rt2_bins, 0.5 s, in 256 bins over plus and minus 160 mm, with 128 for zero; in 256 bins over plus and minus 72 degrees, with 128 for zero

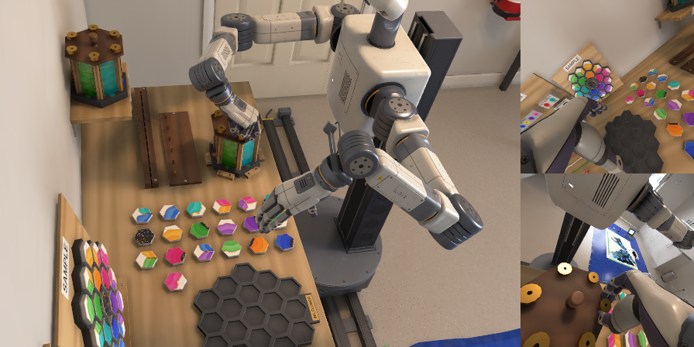R 441 98 163, 0 0 -100, -92 38 0, 19, tips 16 29 124, 24 62 125, 7 63 125, -10 41 58, -21 41 52. L 430 499 308, 0 0 -100, -100 0 0, 96, tips 15 12 123, 21 -106 124, 4 -106 125, -13 -107 122, -28 -104 102. Base. Camera 723 1140 1197, -22 -64 -74, -97 21 11

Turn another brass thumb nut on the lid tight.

0 128 128 128 128 128 47 245 128 128 128 128 128 128 128 128 128 128 129 127 128 128 128 128 128 128 128 128 128 0 128 128 128 128 128 128 128 128 128 128 128 128 128 128 128 128 128 128
